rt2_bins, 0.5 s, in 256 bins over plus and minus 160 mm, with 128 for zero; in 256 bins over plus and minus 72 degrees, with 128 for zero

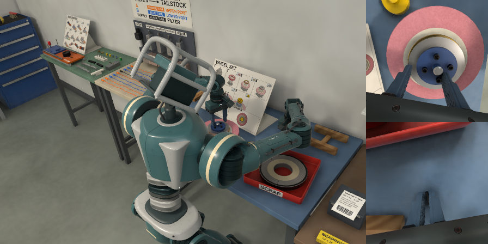R 598 -155 12, 0 1 -100, -19 98 1, 9. L 396 112 141, -1 0 -100, -94 34 1, 55. Base. Camera -504 -693 1007, 53 63 -57, 70 -70 -13

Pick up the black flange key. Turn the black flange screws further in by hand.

0 128 128 136 128 128 128 255 109 128 128 128 128 128 129 128 128 128
